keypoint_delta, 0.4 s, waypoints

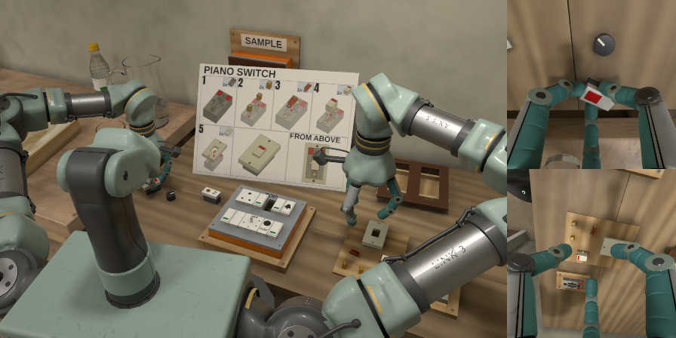R 193 568 623, 1 100 0, 70 0 72, 56, tips 0 -36 146, 31 18 147, -31 18 146. L -290 676 880, 0 100 0, 7 0 -100, 21, tips 0 19 146, 15 -9 145, -16 -10 145. Base. Camera 707, -2 59 80, 100 4 0

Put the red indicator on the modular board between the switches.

R500500500t500500500i500500500m500499500 L511462495500500515501500485t500488495i486508492m515509492 B500500500
